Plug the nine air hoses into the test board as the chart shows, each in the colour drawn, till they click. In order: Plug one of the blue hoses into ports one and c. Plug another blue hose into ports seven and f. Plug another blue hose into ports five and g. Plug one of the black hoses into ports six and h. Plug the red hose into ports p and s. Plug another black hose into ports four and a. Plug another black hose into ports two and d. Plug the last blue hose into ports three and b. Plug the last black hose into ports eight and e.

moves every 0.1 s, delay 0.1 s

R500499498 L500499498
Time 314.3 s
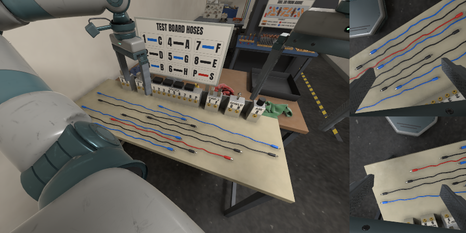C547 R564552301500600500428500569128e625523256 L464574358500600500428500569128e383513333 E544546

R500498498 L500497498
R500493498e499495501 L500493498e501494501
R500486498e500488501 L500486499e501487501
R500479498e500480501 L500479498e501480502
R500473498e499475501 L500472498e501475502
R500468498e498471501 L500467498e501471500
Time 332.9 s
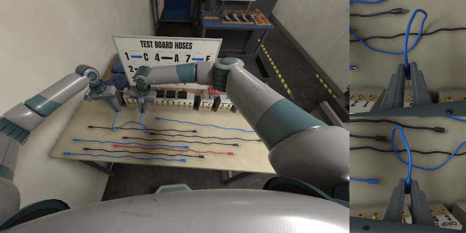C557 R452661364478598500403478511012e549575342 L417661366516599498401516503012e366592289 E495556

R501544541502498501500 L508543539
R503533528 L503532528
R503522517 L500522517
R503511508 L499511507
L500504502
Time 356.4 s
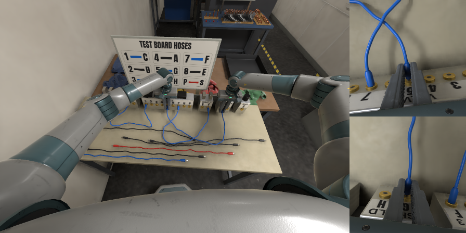C556 R580678378499600498400499507012e628574318 L488678383500600499400500506012e430599322 E495556

hold
R500497507
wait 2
R499497502 L500499502
R499497499502500500515 L499499499502500500514
R499497499502500500514
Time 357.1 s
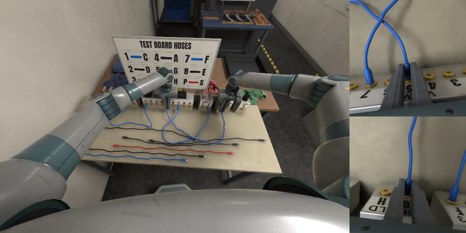C556 R581678379499600498400500507012e627574319 L488678385500600498400500506012e432599323 E495556

L499499497
hold
R499497496 L499497496
R499493495 L499493495
R499487493 L498487494
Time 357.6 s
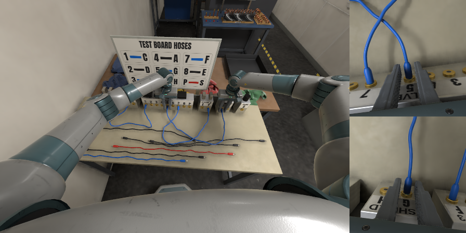C557 R580678378499600500400499507026e628574317 L488678383500600500400500506026e430599321 E495556

R499476488500502500500 L495476489500498500500e485492502
R500469481500506500500e514482492 L490469482500495500500e475492501
R502474474500514500500 L478474475500486500500e465498495
R504485467500522500534 L468486470500479499534
R506495463499528500500 L458495468499472499500
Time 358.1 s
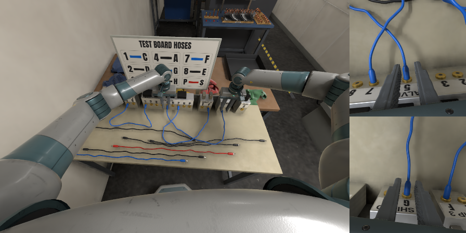C557 R581669372499600501401499514026e634568313 L485668378500600501400500500026e421597321 E495556

R508498462499530500500 L455499466499469500500
R508499462499531500500 L454500466499468500500
R508499462500532500500 L454500466499468500500
R507499461500532500500 L453500466499468500500
R507499461500532500500 L453499466499468500500e457508469
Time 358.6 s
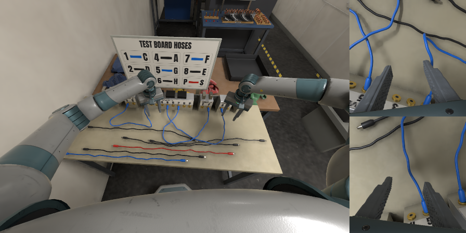C557 R584668357500600500417500555060e643567304 L467667364500600501410500456060e400604310 E495556

R508499461499532500500 L453500465499469500500
R508499461499532500500 L453499466500469500500
R508500461499532500500 L453501465500468500500
R507500461500532500500 L453501466500468500500
R507504462500532500500 L453505466499468500500
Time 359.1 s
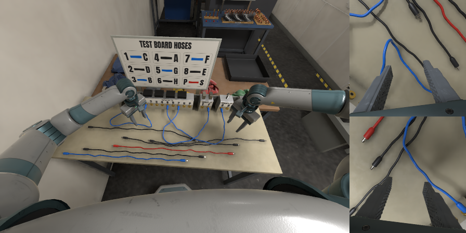C557 R588668340500600500453500588060e651567293 L446668350500600501441501419060e381607295 E495556

R507508462500531500500 L454508467499469500500
R507512466500528500500 L459512470499472500500
R506513470500525500500 L465514474499476501500e476500467
R504511478500518500500 L474512481500482501500
R502508485500512501500 L483508487500488500500
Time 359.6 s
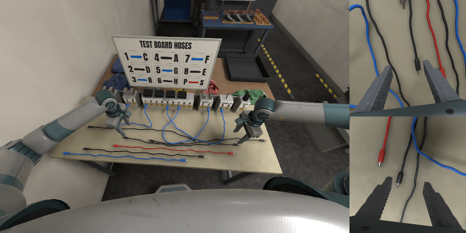C556 R592672325500600500496500600060e656568283 L428672337500600500482500402060e367609277 E495556

R501504492 L491504493500494500500
R501501496500503500500
hold
hold
hold
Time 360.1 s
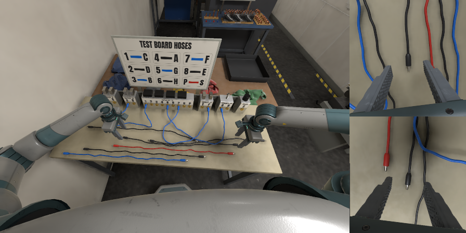C556 R592674321500600500507500600060e657569281 L423674334500600500493500400060e364609273 E495556

hold
hold
R500500500
L500500499
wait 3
R502504499500499500463 L500501498500502500463
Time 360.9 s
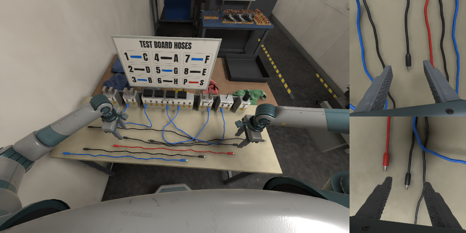C556 R592674322500600500507500600060e657569281 L423674334500600500493500400060e364609273 E495556

R503510499500498500500e498501504 L501505498500505500500
R503521499500497500500 L501514498500508500500
R502529500 L501523498500509500500
R501533499 L501531498
R500531500 L501534498
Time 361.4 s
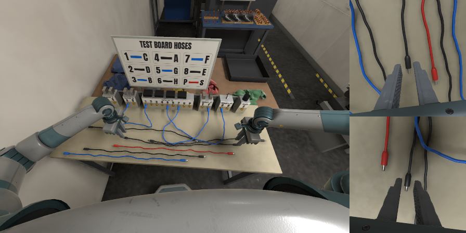C556 R593681322500600500505500600023e656571283 L424679333500600500485500401023e365610273 E495556

R500522499 L500529498
R500513499 L499520499501501500500
R500505499 L499510499
hold
L500500499
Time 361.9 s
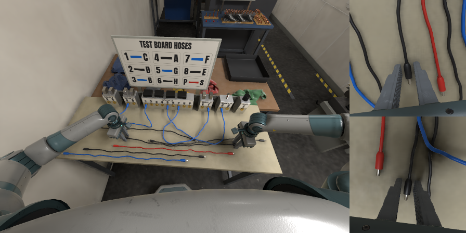C556 R594690322500600500504500600023e654575284 L424690333500600500482500402023e367614270 E495556

hold
R499499499500500500477 L500499499500500500477
hold
hold
R500499499
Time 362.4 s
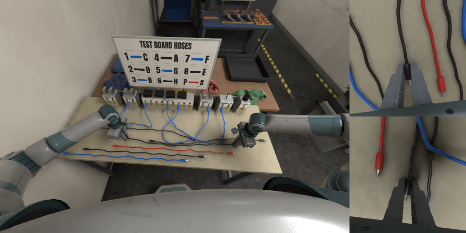C556 R594690322500600500504500600012e654575284 L424690333499600500482500402012e367614270 E495556

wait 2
R500493499 L500493499
R500484500 L500484500
R500468503500499500500 L501469503
R500454507500497500500 L503455507500502500500e496484516
R500442514500493500500 L512442514500507500500e501480528
R500437522500487500500 L522437520499513500500
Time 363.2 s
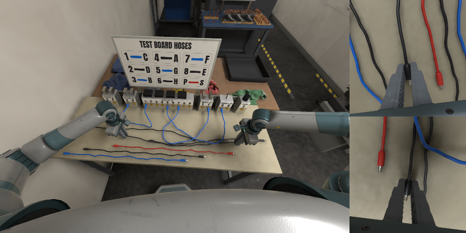C556 R594681323500600500503500600012e656571283 L425681334500600500482500402012e366612272 E495556

R498443529499479500500 L536442526499520500500
R498454533499473500500e495484516 L545454530499525500500
R498472536500469499500e491490522 L552472532500529500500
R498486537500467500500 L554486532500531500500
R497495537500467500500 L555495532500531500500
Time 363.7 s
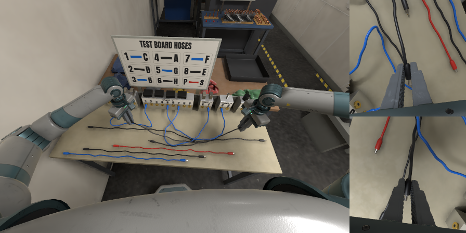C556 R593659336500600500472500596012e656563285 L440659346500600500453500412012e375605292 E495556

R497498537501467500500 L555498532501531499500
R496499535501467500500 L554498530501531499500
R496499531501467499500 L554499526501532499500
R496498522501467499500 L553499518501532500500e544489530
R495498514501467500500 L553499510501531499500
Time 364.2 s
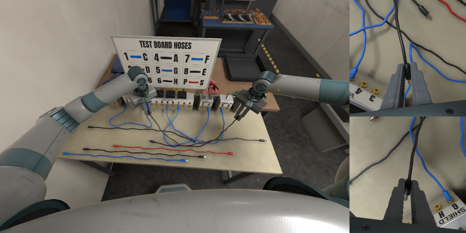C557 R592658351500600499429500570012e650563295 L464658359500600499418499443012e396602309 E495556

R495501509501467500500 L552501505501531499500
R495506510500467500500e490501514 L551505505500531499500
R496518519500468500500 L550518515500529500500
R497531530500472500500 L546531526500526500500
R498540535500479500500 L535540533501519499500
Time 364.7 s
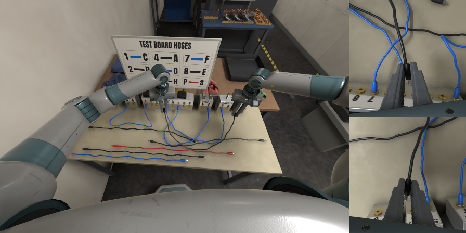C556 R590661358500600500404500527012e646564301 L487661364500600499401500487012e415599320 E495556

R500542533501487499500 L522542533502513499500
R500534524502493499500 L510534524
R499523514 L502524514
R499511506 L499511506
hold
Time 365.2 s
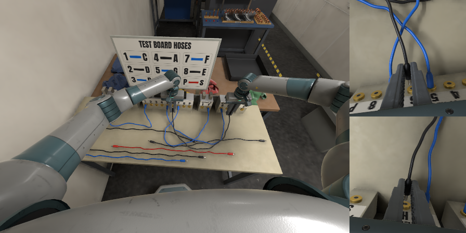C557 R590677370500600499400500506012e636572309 L497677376500600499400500507012e432600320 E495556

hold
L499500499
hold
hold
hold
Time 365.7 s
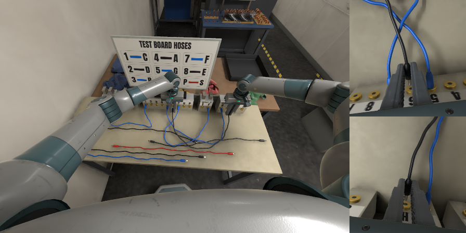C557 R590678371500600500400500507012e636573310 L497678377500600500400500507012e433601321 E495556

hold
R499497499
hold
R499498499
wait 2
R498499500 L499498501
R498499502 L498498504
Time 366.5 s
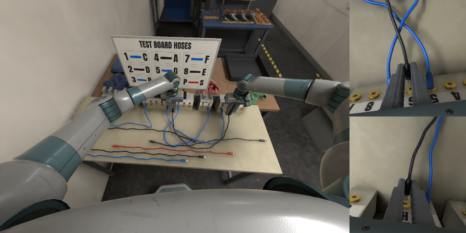C557 R590678371500600500400500507012e636572310 L497678377500600500400500506012e433601321 E495556

R498499506 L499498507
R499499509 L500498509
R500499511 L500499511
R500498512500500500500 L500499512
R500499512 L500498512
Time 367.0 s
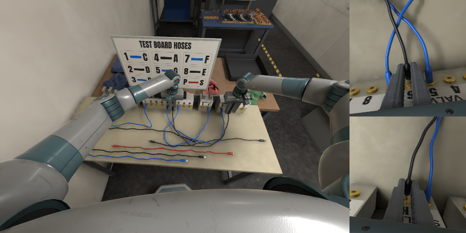C557 R590678375500600500400500507012e634573312 L497678381500600500400500506012e435600322 E495556

R500499512 L500498511
R499499510 L499498510
R499499509
hold
hold
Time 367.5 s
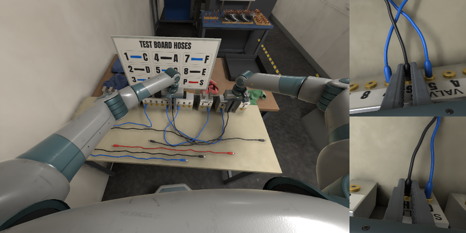C556 R590678378500600499400500507012e632574315 L497678384500600499400500507012e439598324 E495556

R499499501 L499499501
R499499499501500500515 L499499499502500500514
R499499498501500500514 L499499498
hold
R499498496
R499496496 L499496496
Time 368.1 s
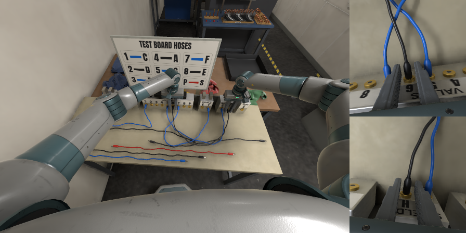C557 R590678377500600499400500507026e633573312 L497678383500600500400500507026e438599322 E495556

R499492496 L498492495500500500500
R499486494 L498486494e495493504
R498476488500502500500e509487495 L495476489500498500500
R497470480500505500500e514484490 L489470482500495500500
R496475470500513500500e516485487 L474475472500487500500
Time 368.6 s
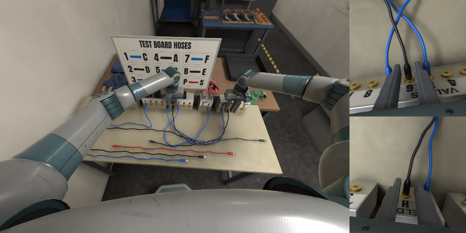C557 R590674375500600500400500507026e635571311 L497674381500600500400500506026e434597323 E495556

R494485462500521500534e516493484 L459485465499479499534
R493494456500527500500 L446495460499473499500
R493497454499531500500 L440499458499469500500
R493499453499532501500 L438500457499468500500
R493500452499532501500 L438500456499467500500
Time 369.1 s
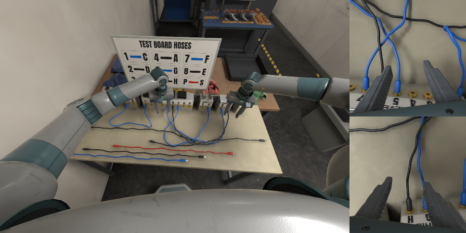C557 R588668360500600501407500537060e643567303 L480667367500600501403500476060e411601316 E495556

R493500452500532500500 L437500456499468500500
R493499452500532500500 L438500455499468500500
R493499452500532500500 L437501456499468500500e445506456
R493499452499532501500 L438501456499467500500e446502453
R493499452499533501500 L437501456499467500500
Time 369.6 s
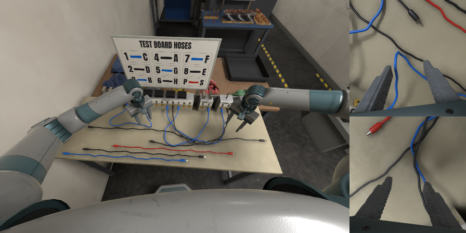C557 R586668340500600501436500577060e650568294 L454667349500600501426501433060e385607298 E495556

R493500452499533500500 L438501456499467500500
R493504452500532500500 L438504456499468500500
R493508453500531500500e505506487 L440508457499469500500
R494512457500529500500 L445512461499472500500
R494513463499525501500 L453514467499476500500
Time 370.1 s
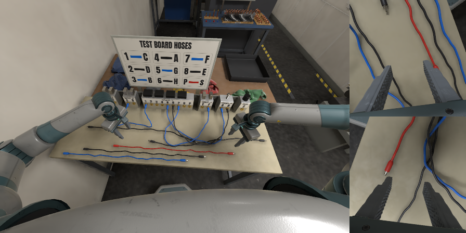C556 R583669319500600501479499598060e654570286 L427669330500600501467501406060e362606274 E495556

R496511473499518501500 L465512476499482501500
R498508482499512500500 L477508484500488501500
R499504490500506500500 L489504492
R500501496500503500500
L499500498500499500500
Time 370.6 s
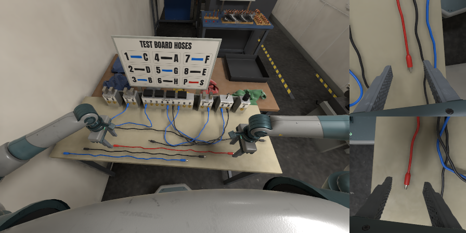C556 R582674308500600500506500600060e655573283 L412674321500600500492500400060e353602259 E495556

R500499499
hold
R500500499500500500463 L500500499500500500463
R501503499 L500503499
R503508500 L500508498
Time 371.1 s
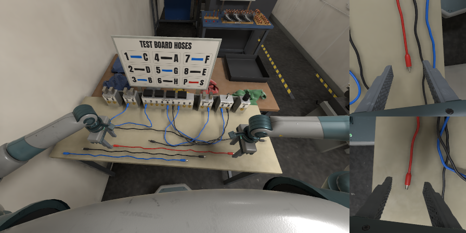C556 R581674308500600500507500600056e655573283 L412674320500600500493500400043e353602259 E495556

R503518500 L500517498
R503526500 L500526498e504508498
R501531500 L500532498
R500531499 L499532499
R500525499 L500525499
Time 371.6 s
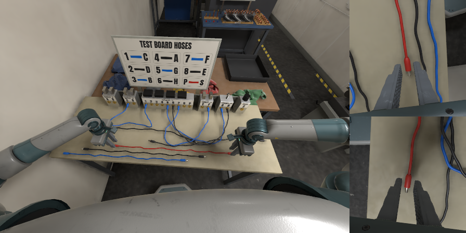C556 R583682308500600500507500600023e654577283 L412682320500600500493500400023e354605258 E495556

R500517499 L500517499
R500509499
L500503499
hold
hold
